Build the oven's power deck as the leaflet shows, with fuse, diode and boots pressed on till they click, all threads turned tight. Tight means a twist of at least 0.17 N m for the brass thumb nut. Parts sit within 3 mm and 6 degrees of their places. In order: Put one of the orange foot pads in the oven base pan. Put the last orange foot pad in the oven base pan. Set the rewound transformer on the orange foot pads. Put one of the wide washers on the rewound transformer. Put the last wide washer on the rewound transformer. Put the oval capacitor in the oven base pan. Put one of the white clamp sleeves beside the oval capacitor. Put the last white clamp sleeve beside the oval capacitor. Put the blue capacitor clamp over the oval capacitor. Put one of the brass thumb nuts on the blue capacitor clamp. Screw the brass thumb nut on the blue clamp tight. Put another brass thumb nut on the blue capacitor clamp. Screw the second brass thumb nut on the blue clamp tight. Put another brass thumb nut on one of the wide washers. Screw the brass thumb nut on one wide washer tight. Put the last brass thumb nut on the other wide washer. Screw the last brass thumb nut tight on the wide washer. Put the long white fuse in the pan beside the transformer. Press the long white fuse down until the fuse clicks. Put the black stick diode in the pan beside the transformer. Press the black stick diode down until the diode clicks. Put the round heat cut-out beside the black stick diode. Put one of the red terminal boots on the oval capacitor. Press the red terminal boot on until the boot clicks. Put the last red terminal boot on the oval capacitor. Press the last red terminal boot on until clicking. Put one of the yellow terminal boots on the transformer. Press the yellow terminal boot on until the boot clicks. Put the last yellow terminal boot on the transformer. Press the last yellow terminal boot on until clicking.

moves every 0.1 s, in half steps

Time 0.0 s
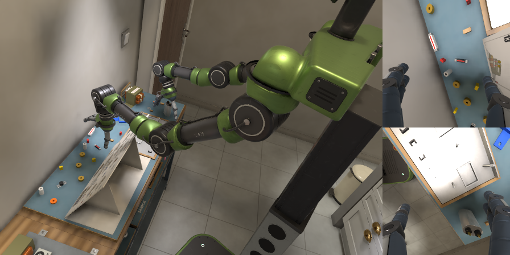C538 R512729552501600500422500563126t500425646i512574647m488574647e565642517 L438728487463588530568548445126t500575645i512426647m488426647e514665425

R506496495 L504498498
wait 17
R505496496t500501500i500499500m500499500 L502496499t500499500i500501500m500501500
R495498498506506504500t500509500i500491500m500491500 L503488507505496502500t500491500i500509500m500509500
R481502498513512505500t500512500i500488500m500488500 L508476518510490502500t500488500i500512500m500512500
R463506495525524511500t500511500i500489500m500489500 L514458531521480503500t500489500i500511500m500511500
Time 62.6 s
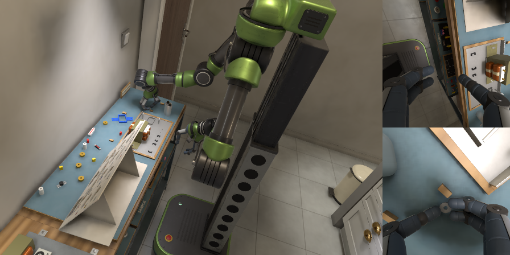C538 R488755587501600501419501442010t500483629i512510630m488511630e552668560 L536725484466594508419467548043t500530645i512470647m488470647e547656390

Rt500504501i500495500m500495500
Rt500504501i500495500m500495500
Rt500505500i500496500m500495500
Rt500502499i500499499m500499499
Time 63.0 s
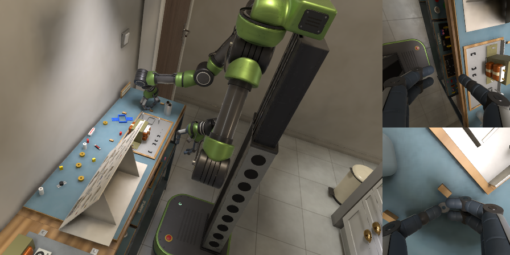C538 R488755587501600501419501442006t500484630i512507632m488508632e552668560 L536725483466594508419467548043t500530645i512470647m488470647e547656390

Rt500504497i500498497m500498497
hold
Rt500505498i500497498m500497498
hold
hold
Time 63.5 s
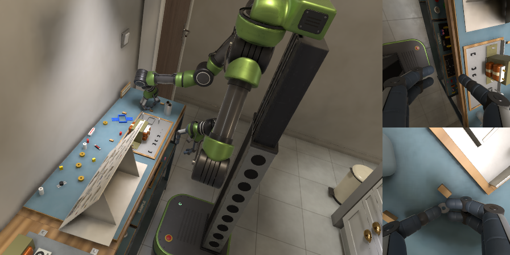C538 R488756587501600501419501442007t500484629i512508630m488508630e552668560 L536725484466594508419467548043t500530645i512470647m488470647e547656390

R502502498
R502498498
R502494498
R502488498
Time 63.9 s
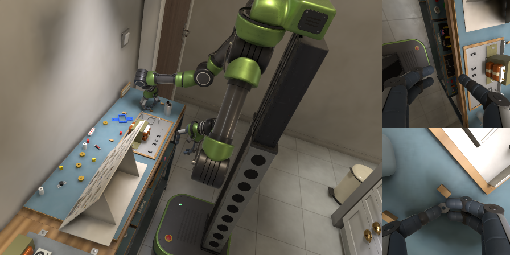C538 R488755586501600500419501441007t500484629i512508630m488508630e552668560 L536725484467594508419467548043t500530645i512470647m488470647e547656390

R502476498
R500464496500498500500
R496450480500490500500
R492442460500478500500
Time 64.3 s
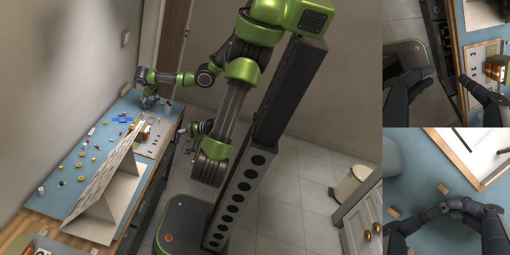C538 R487750585501600500420501440007t500484629i512508630m488508630e554669560 L536725484467594508419467548043t500530645i512470647m488470647e547656390

R487438432500458500500
R483440406498438498500
R481442386498422498500
R483446376498414498500
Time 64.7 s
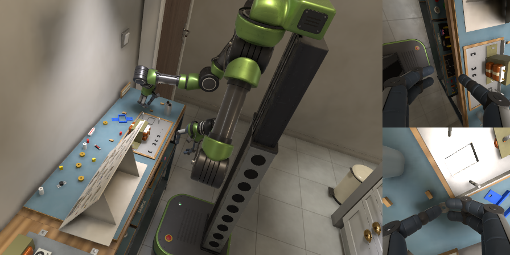C538 R485741571501600500443501418007t500484629i512508630m488508630e558671555 L536725484467594508419467548043t500530645i512470647m488470647e547656390

R485450372500410500500
R487454370500408500500
R487456368498408500500
R489458368498408500500
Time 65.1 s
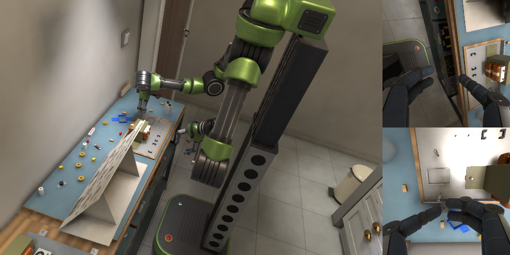C538 R482734551502600501488501401007t500484629i512508630m488508630e563672549 L536725483467594508419467548043t500530645i512470647m488470647e547656390

R491460370498408500500
R493462370498406500500
R493464372498404500500
R495468372498402500500
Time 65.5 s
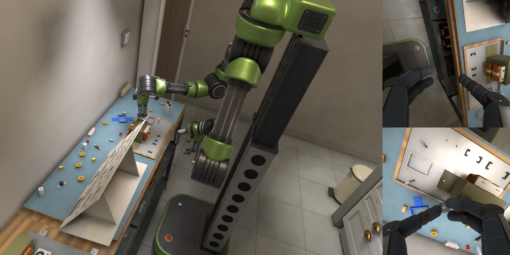C538 R480728531502600501537500407007t500484629i512508630m488508630e566673545 L536725483467594508419467548043t500530645i512470647m488470647e547656390

R495472376498402502500
R497478380498400502500
R497488386496398502500
R499498392498396502500
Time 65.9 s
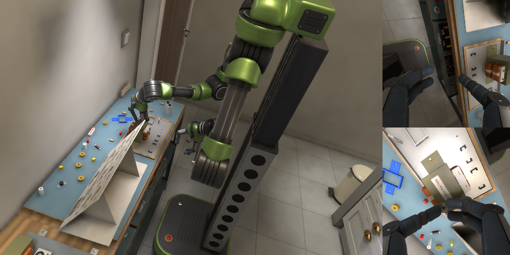C538 R479725515501600501575500434007t500484629i512508630m488508630e568673542 L536725483467594508419467548043t500530645i512470647m488470647e547656390

R499518404498398502500
R499538420498404502500
R500560444498424502500
R500572466496446502500
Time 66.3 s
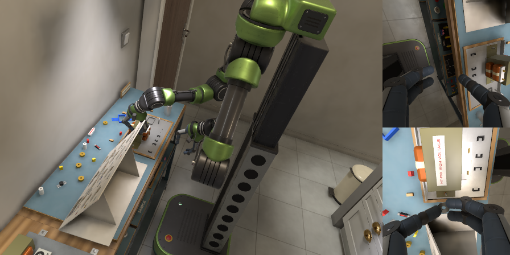C538 R479731500501600501599500484007t500484629i512508630m488508630e570673541 L536725483467594508419467548043t500530645i512470647m488470647e547656390

R502568484496470502500
R502554496
R504534500
hold
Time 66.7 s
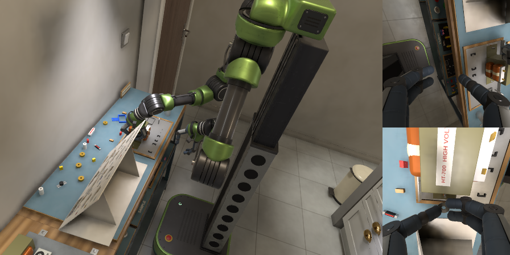C538 R479739499500600500600500493007t500484629i512508630m488508630e570673542 L536725483467594508419467548043t500530645i512470647m488470647e547656390

R504506502500500500500
hold
hold
hold
R502510500500500502500
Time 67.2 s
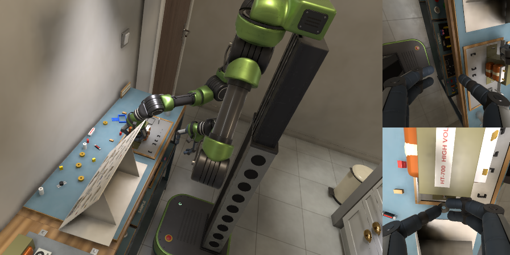C538 R479740499500600500600500493007t500484629i512508630m488508630e570673542 L536725483467594508419467548043t500530645i512470647m488470647e547656390

R502522500
R504534500500498502500
R504538502
R504534502
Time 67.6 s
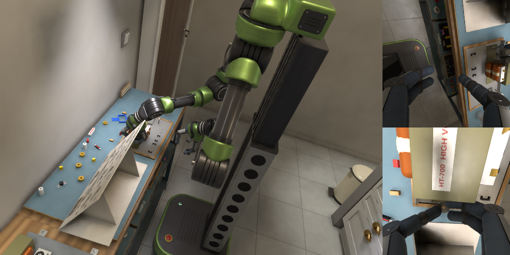C538 R479744499499600500600501493007t500484629i512508630m488508630e570673541 L536725483467594508419467548043t500530645i512470647m488470647e547656390

R502528502
R502520502
R502516502
R502512502
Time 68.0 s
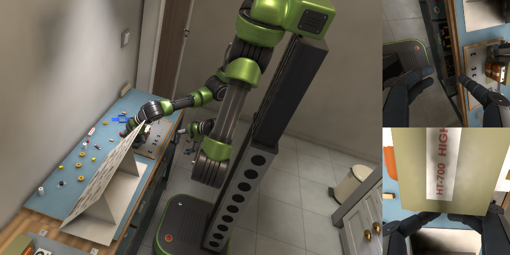C538 R479748499499600500600501494007t500484629i512508630m488508630e569673541 L536725483467594508419467548043t500530645i512470647m488470647e547656390

R504510500
R504508502
R504508500
R504508502
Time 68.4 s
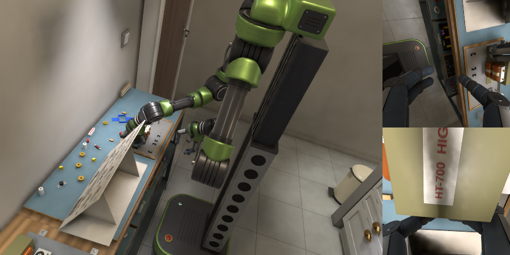C538 R479749499499600500600501494007t500484629i512507630m488508630e569673541 L536725483467594508419467548043t500530645i512470647m488470647e547656390

R504510502t500505497i500498500
Rt500504499
Rt500503498i500498499
hold
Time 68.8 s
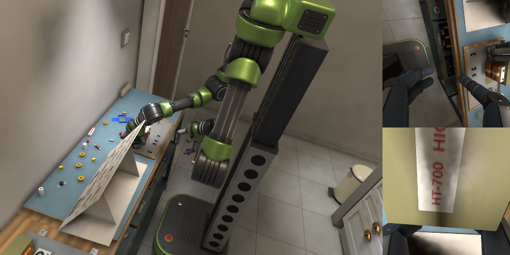C538 R479751499499600500600501494006t500485629i512507630m488508630e569673541 L536725483467594508419467548043t500530645i512470647m488470647e547656390

hold
R502504500
R502510500t500503499m500498499
Rt500501500i500499500m500499500
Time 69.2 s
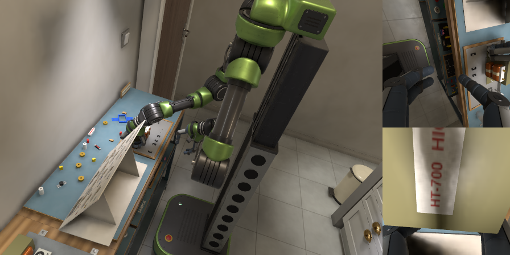C538 R479751499499600500600501494006t500484629i512507630m488508630e568673540 L536725483467594508419467548043t500530645i512470647m488470647e547656390

Rt500499500i500501500m500501500
Rt500498500i500502500m500503500
Rt500496500i500504500m500504500
Rt500494500i500505500m500505500
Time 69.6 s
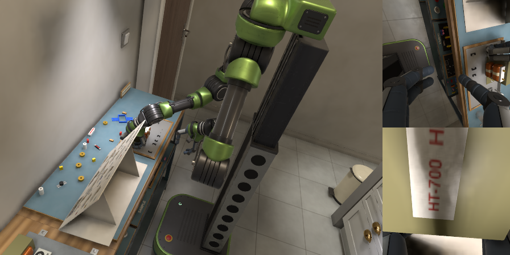C538 R479752498499600500600501494009t500483629i512509630m488510630e568673540 L536725483467594508419467548043t500530645i512470647m488470647e547656390

R502500502t500492500i500510500m500509500
Rt500492501
Rt500494501
Rt500495501
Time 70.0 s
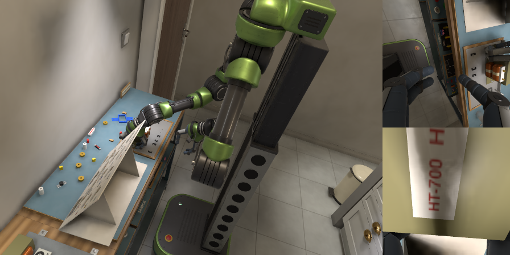C538 R479752498499600500600501494024t500476629i512517630m488518630e568673540 L536725483467594508419467548043t500530645i512470647m488470647e547656390

Rt500497501
hold
R502498502
R502484502t500499501
R502464502t500502501i500503500m500502500
R502434502500502500500t500502500i500501500m500501500
